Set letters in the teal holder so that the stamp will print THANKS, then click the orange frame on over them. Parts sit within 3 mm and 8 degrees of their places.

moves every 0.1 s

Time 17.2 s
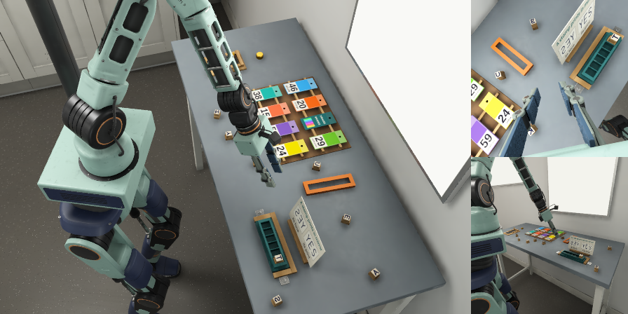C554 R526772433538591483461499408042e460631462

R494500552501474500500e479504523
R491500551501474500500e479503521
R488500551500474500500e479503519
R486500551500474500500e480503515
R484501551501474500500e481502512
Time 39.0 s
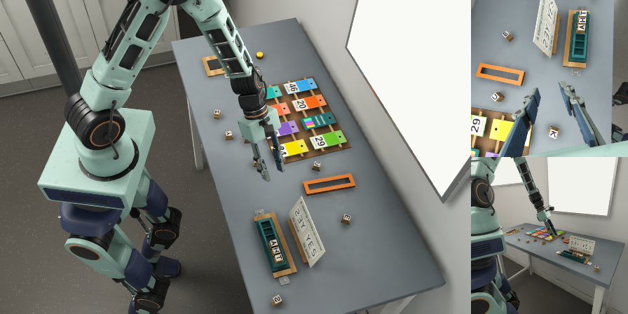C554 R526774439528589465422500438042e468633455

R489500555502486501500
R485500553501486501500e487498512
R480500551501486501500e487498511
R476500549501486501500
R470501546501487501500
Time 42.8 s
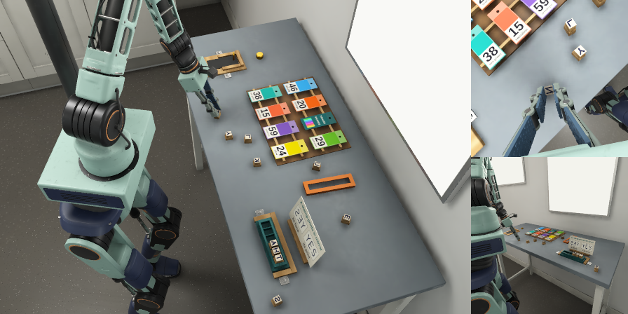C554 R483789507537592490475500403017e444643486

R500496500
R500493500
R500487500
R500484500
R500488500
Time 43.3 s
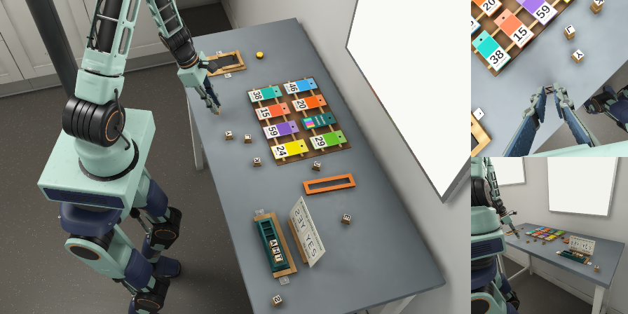C554 R484783507537592490475500403017e444639482

hold
R500500500
hold
R500499499
R501491498
R502483495
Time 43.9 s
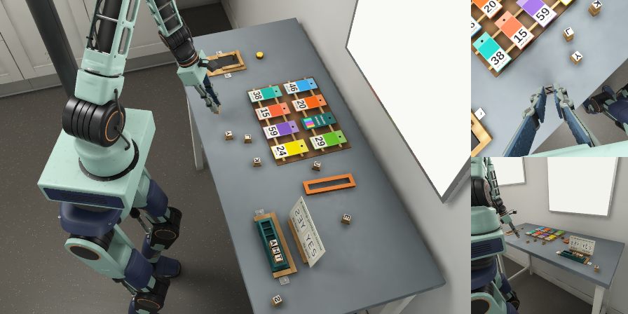C554 R483783507537592490475500403017e444637480

R508479485500503500500
R516480475500506500500
R525485468500509500500
R533489464499512500500
R537492464499514500500
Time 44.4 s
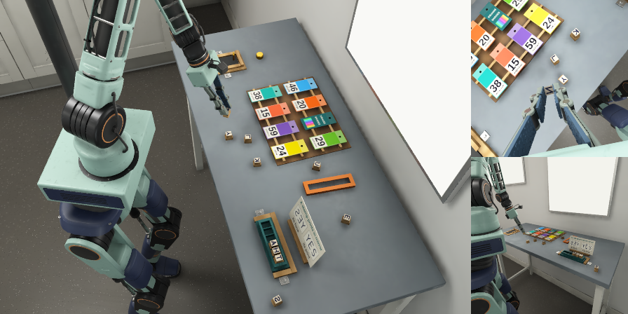C554 R494772493536592485462500407017e448629468

R538495465500514500500
R538497465500513500500
R538498463500513499500
R534498461499513499500
R531498458499513500500
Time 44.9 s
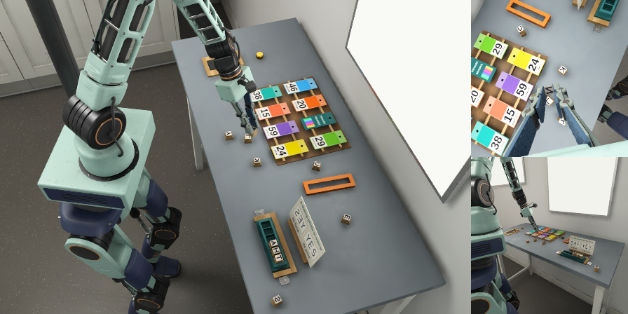C554 R514770472531592476440500420017e458629461

R526499455500513500500
R523500451500514499500e516500481
R517499450500513499500e514500481
R513499449500513500500
R507500449500513500500
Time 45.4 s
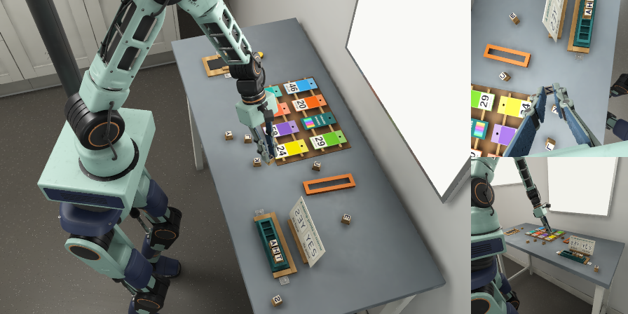C554 R525770444524592470422500438017e466629450

R503501448499513500500
R499501448499513500500
R496501448499514500500
R494502446499514500500
R493502447500513500500
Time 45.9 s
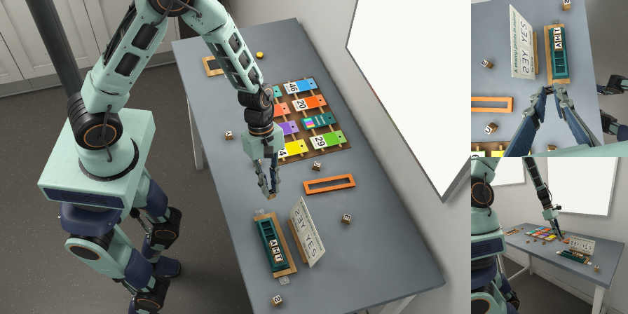C554 R523771415515592464408499460017e470629441

R496504452500511500500
R500505457500509500500
R504509465499505500500
R506511476499502499500
R504513487
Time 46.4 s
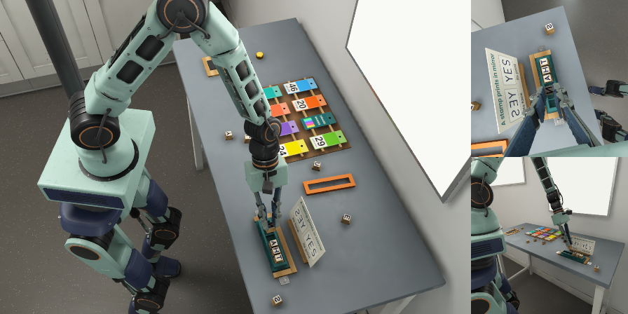C554 R523775394510592462404499473017e477633434

R502513496500500500500e511509499
R501508500
hold
hold
hold
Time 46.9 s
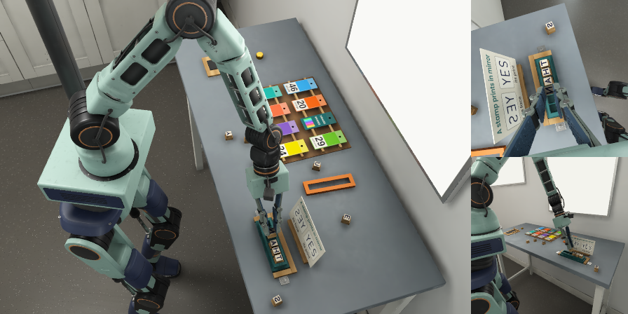C554 R524778393510592462404499473017e480635434

R500503500
R500507500499501500500
R500509500
R500509500
R500508500
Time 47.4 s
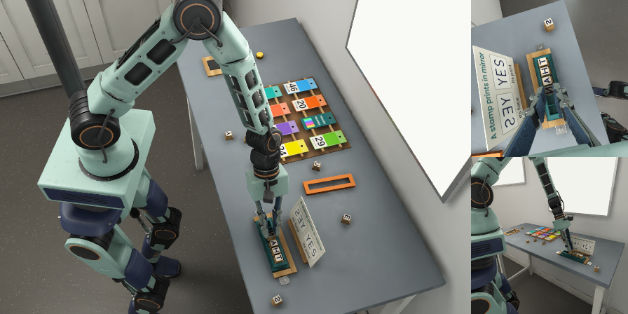C554 R524782393509592461404499474017e483638436

R500507501
R500507500
R500506500
R500505500
R500503500
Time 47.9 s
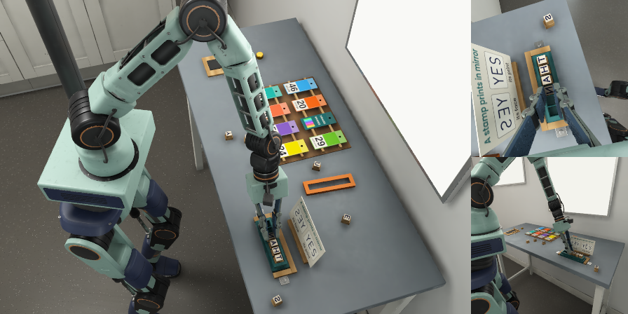C554 R524786393510592462404499474017e485641438

hold
hold
hold
R500500500500500499510
R500500500500500500508
R500500501500500500500
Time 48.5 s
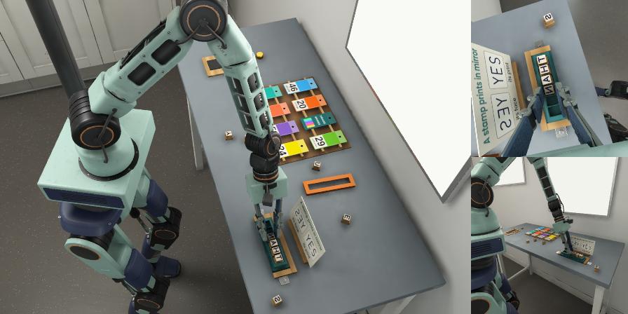C554 R524786393510592462404499474025e485641438

R500500500
R500495500
R500486500
R499480506500500500517
R499478519500501500500
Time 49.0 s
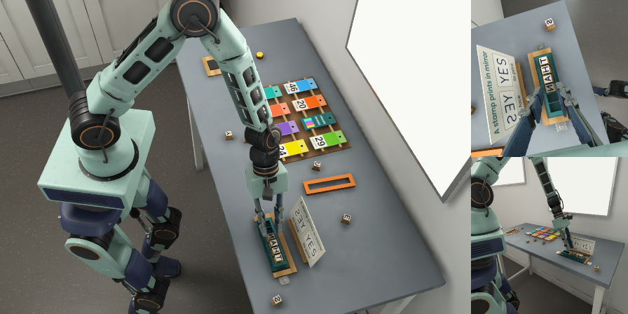C554 R524779395510592462404500474033e481637437

R503481533500503500500
R507487544500504500500
R508494550500504501500e496501512
R507498554500504501500e499504515
R503499553500505500500
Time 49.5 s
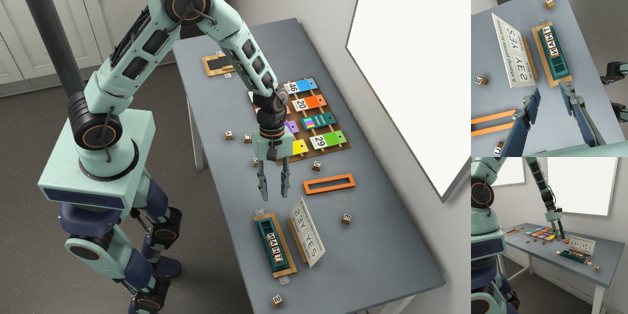C554 R527774421507592461402499481042e476635443

R496500554501505500500
R489502552501504500500
R483503549500504500500
R480504547500504500500
R481506542500504500500
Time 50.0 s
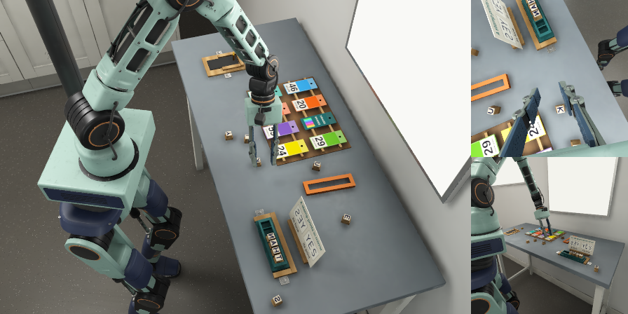C554 R520775448504592460401500489042e473637456

R486510535501503500500
R491514528
R496515517500501500500
R498515507
R500511501e507506501
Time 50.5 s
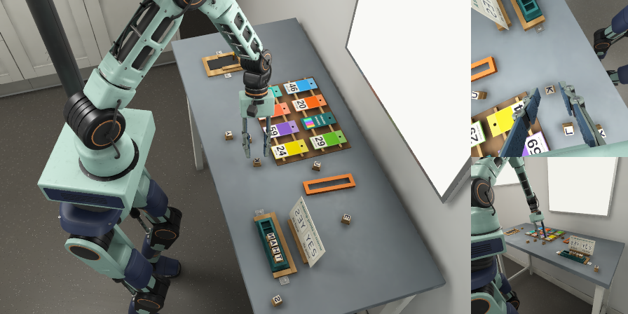C554 R517783459503592460400500492042e474643465

R500505499
hold
hold
hold
R501507500501499500500
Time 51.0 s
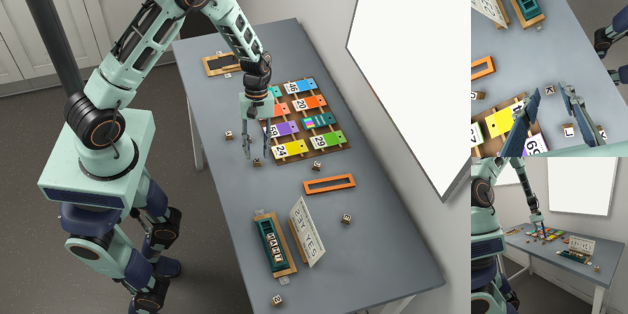C554 R517784459503592461400500492042e475644465

R502514500
R502514500
R500511501
R500506501
hold
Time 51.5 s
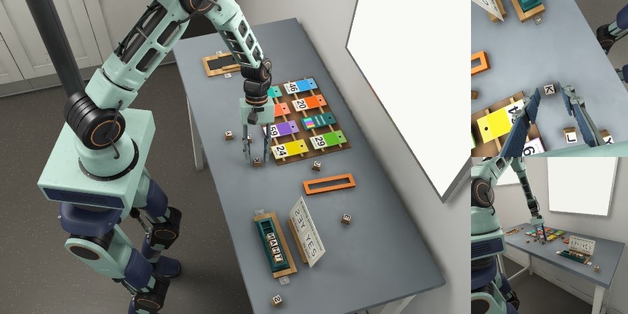C554 R517790459503592461400500491042e477648467

hold
R500500500500500500470
hold
hold
hold
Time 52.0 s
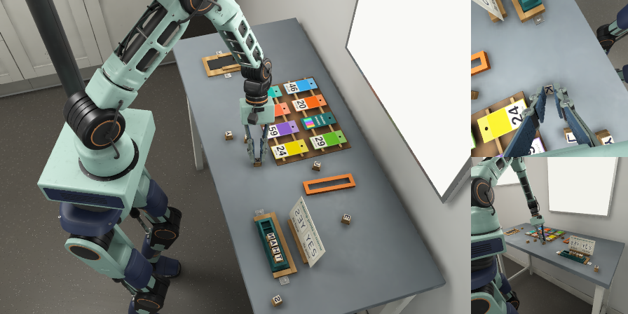C554 R517790459503592461400500491017e477648467

hold
hold
R500499500500500500494
R500496500
R500492500
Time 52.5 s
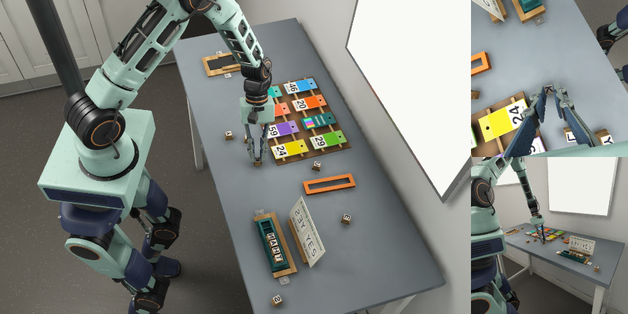C554 R517788459503592461400500491017e477647466

R500487500
R500484500
R499488500
hold
hold
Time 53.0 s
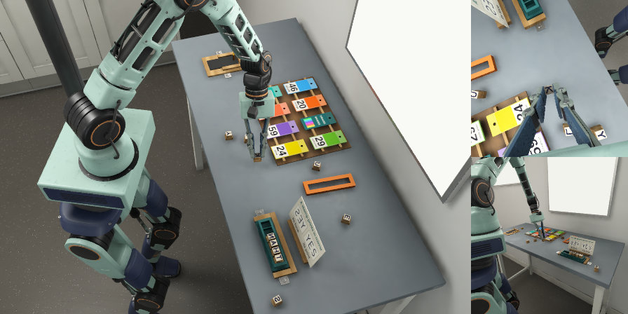C554 R517783459503592461400500491017e475643464

hold
hold
R501492499
R501483496500499500500
R503478487500498500500
R506477478500498500500
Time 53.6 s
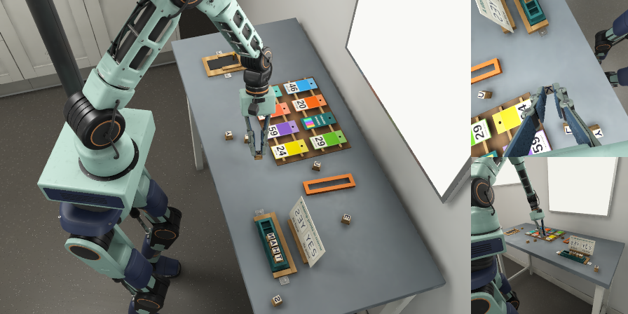C554 R518777457504592462401500490017e472639461

R513482467500497500500
R519487459499496500500
R520493454499496501500
R518496453500496500500
R511498451500496500500
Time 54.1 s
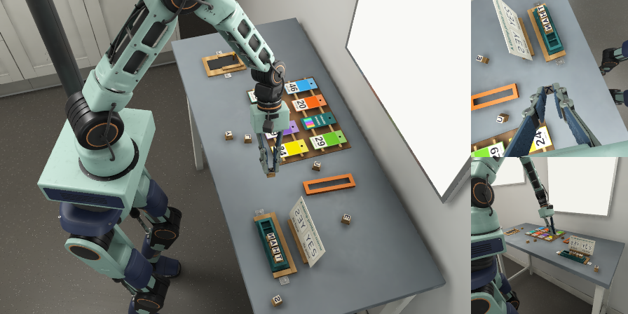C554 R526771434506592462401499483017e473634449

R503499451500496500500e502494477
R496501451500496499500e500493478
R492502451499496499500
R490503456499496500500
R492505463500497500500
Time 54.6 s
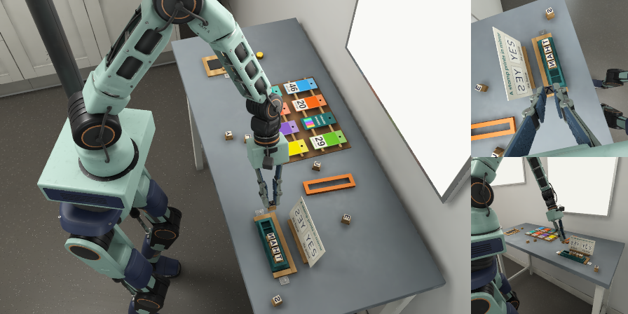C554 R524772408510592462403500475017e473631438

R495509471500498500500
R498513480
R500514489
R501513497
R500508500
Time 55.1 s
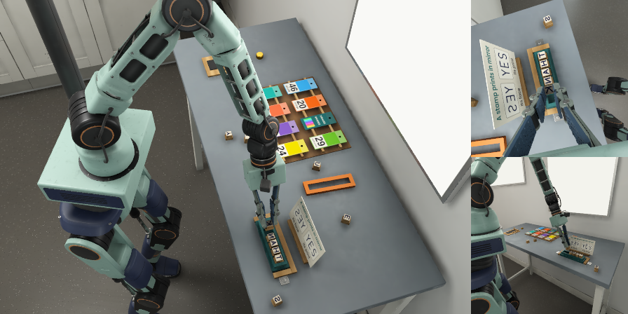C554 R522778398510592463404500473017e478634437

hold
hold
hold
R500503500
R500506500
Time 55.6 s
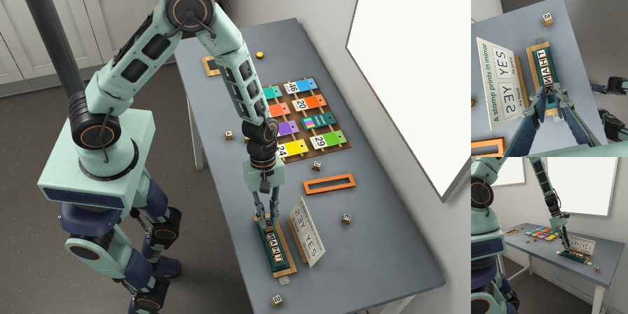C554 R522780398510592462404500473017e479635438

R501508500
R501509500
R500508500
R500507500
R500507500
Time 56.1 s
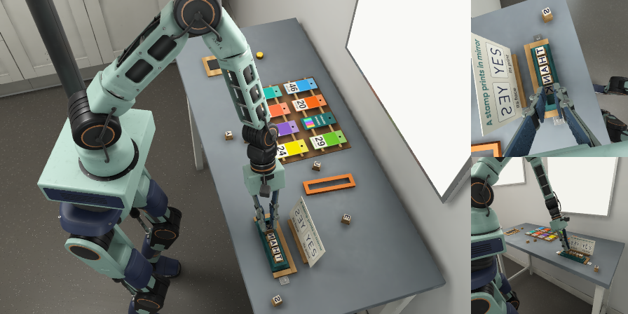C554 R522784398510592462404500473017e482639440

R500506500
R500504500
R500503500
hold
hold
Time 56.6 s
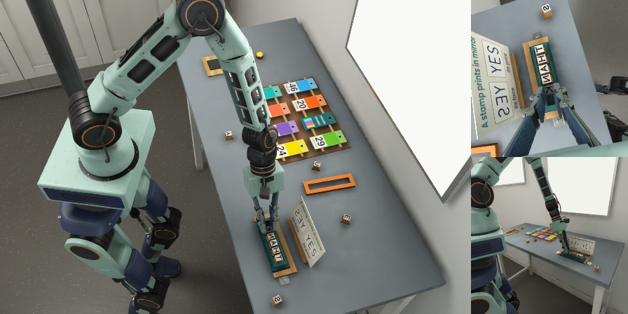C554 R522786398510592463404500473017e484641442

R500500500
hold
R500500500499500500510
R500500500499500500508
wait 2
R500499500
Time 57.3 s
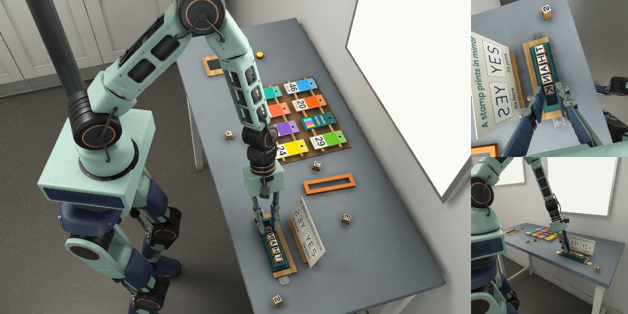C554 R522786398510592462404500473025e484641443

R500492500
R500484499500500500517
R501480491500499500500
R502480481500498500500e489484475
R505486468500497500500
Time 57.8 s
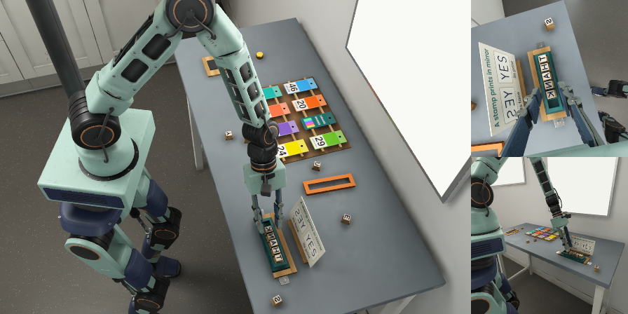C554 R523778394511592462404500472042e479635436

R507492457500495500500
R507497453499494500500
R506498453499495499500
R504500452499495499500
R501502452499495499500
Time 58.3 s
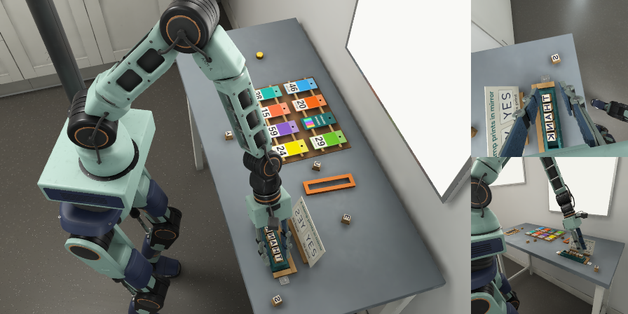C554 R525776369515591462407500463042e480634421

R500504457499495499500
R500506463499495499500
R500510473499497500500
R501513481
R502513491
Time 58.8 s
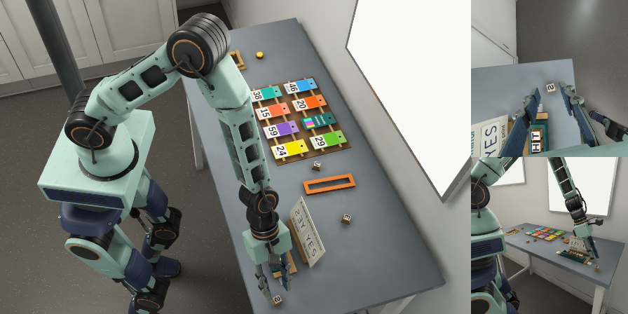C554 R525780351518591462410500457042e485640411

R500511498
R500506500
hold
R500500500
hold
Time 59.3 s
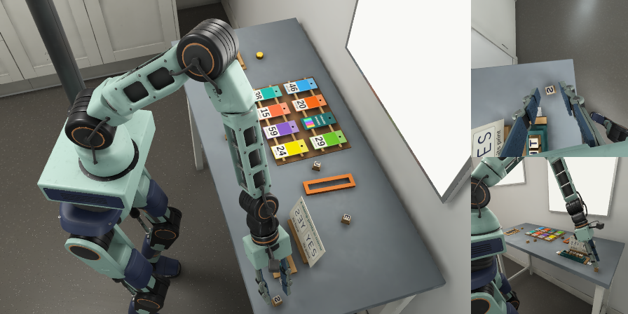C554 R525783350518591462410500457042e488643413

R500502500
R501507500500499500500
R502513500
R501514500
R500510499499500499500
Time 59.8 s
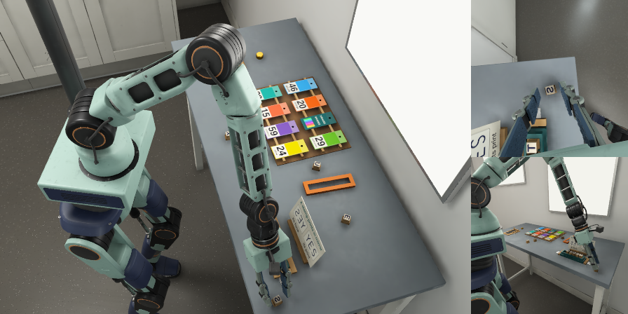C554 R525788350518591462410500456042e492647415

R499506500
hold
hold
R500500500500500500470
hold
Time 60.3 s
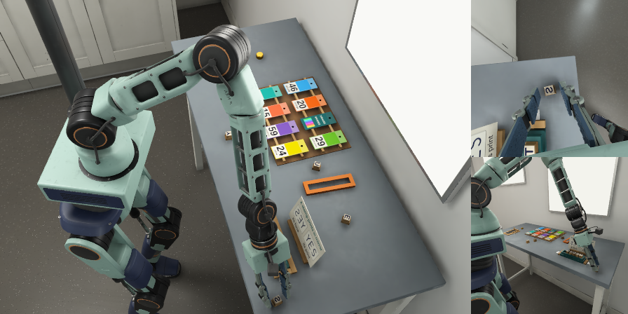C554 R525790350519590461410500456040e494650418

hold
hold
hold
hold
R500499500500500500494
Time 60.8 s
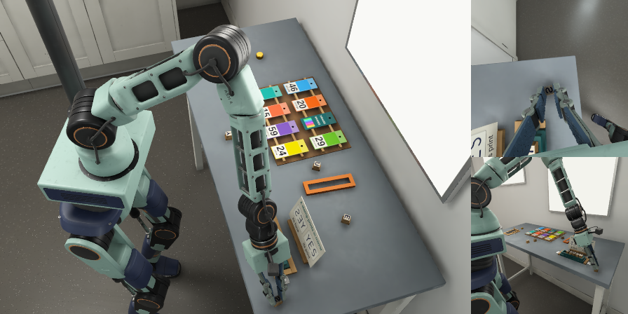C554 R525790350519590461410500456017e494650418

R500496500
R500493500
R500487500
R500483500
R500488500
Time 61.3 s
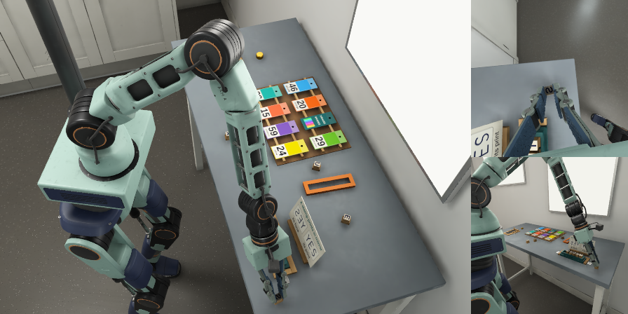C554 R525784351519590461410500456017e489645416

hold
hold
hold
R500491501
R500482504
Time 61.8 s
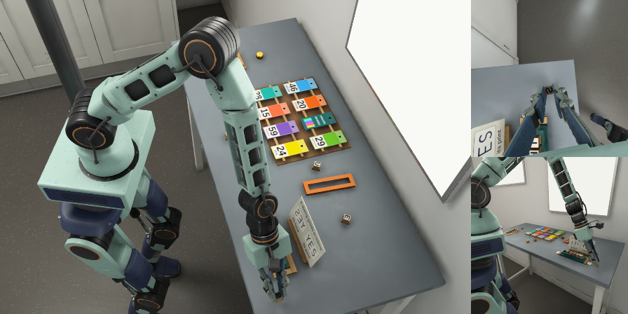C554 R525782351519590461410500456017e487642415

R499477514501502501500e476477490
R499478524501503501500e476477498
R503483537500504500500e483483513
R505489546499505500500
R502494550499505501500
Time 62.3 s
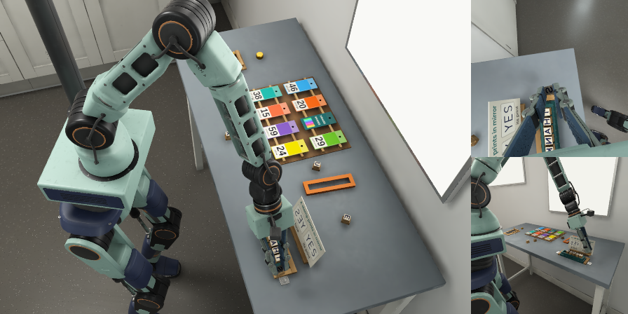C554 R526772366517590460408500461017e478632419

R498498552500505500500
R492500550500505500500
R488502549500505500500
R488503546501505500500e493498522
R489505539501504501500e496500517
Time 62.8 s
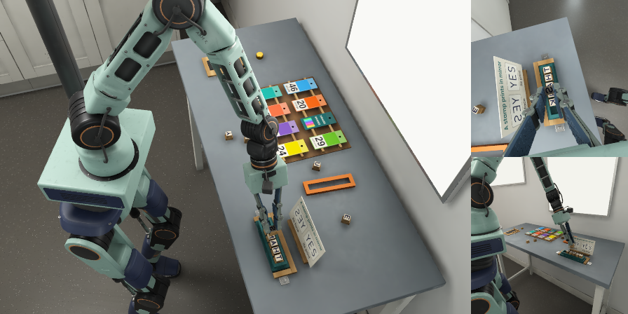C554 R523771394513590459404500470017e474631436

R492509530500503501500e501504515
R494514523
R498515512
R500513503
R500507499
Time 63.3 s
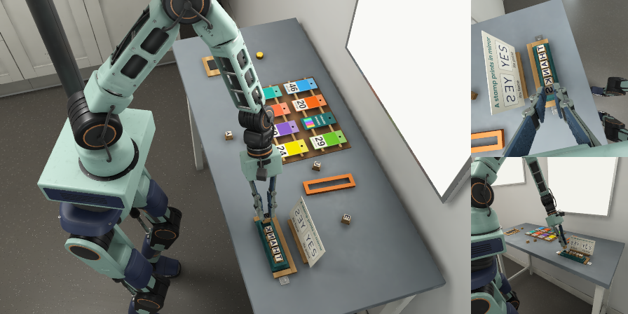C554 R521778404511590458404499473017e477635443

R500502499
R500500500
hold
hold
R501503500
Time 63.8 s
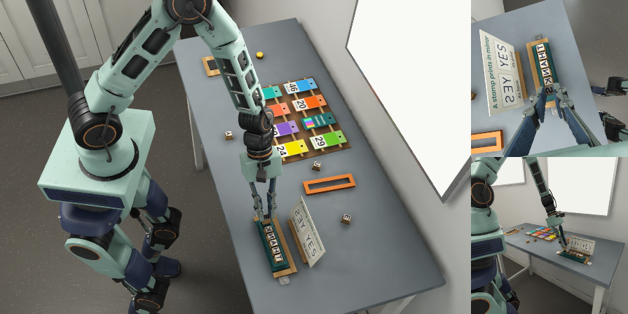C554 R521779404511590458404500473017e477635444

R501507500
R501509500
R500509500500500499500
R500508500
R500507500
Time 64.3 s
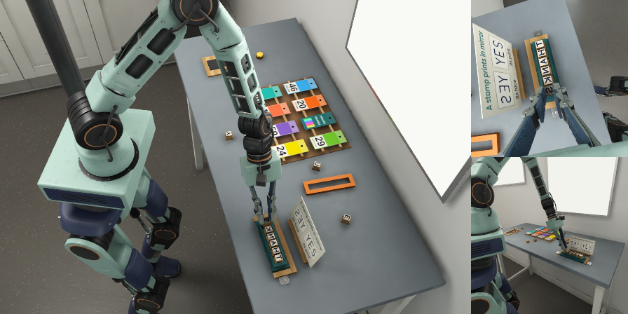C554 R521783404512590458404500473017e480639447

R500507500
R500507500
R500505500
R500503500
hold
